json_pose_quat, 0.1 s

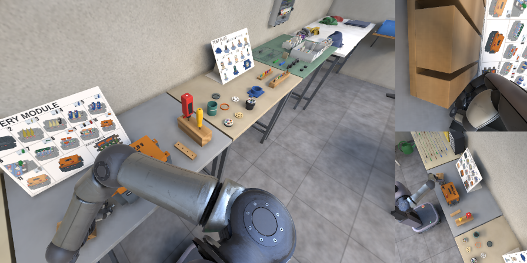R 473 27 4, -5 -64 -77, 100 -8 0, 0, tips 15 32 89, 16 43 91, 6 37 57, -8 34 51. Base. Head -48 49. Camera 103 -59 644, 44 -50 -75, -75 -66 0
{"arm": {"position": [0.473, 0.027, 0.004], "rotation": [0.230, 0.693, 0.636, -0.250], "gripper": 0.000, "thumb": [0.015, 0.032, 0.089], "index": [0.016, 0.043, 0.091], "middle": [0.006, 0.037, 0.057], "ring": [-0.008, 0.034, 0.051]}, "base": [0.000, 0.000, 0.000], "head": [-0.844, 0.847]}

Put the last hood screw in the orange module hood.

{"arm": {"position": [0.473, 0.027, 0.005], "rotation": [0.227, 0.697, 0.634, -0.247], "thumb": [0.015, 0.035, 0.088], "index": [0.016, 0.040, 0.090], "middle": [0.006, 0.037, 0.056], "ring": [-0.008, 0.035, 0.050]}, "head": [-0.842, 0.845]}
